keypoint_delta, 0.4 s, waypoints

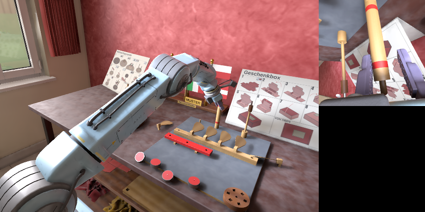R 299 371 834, 55 83 12, -22 0 97, 34. Base. Camera 500, 1 41 91, 100 -3 0

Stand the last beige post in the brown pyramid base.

R500500500492500534507500467 B500500500
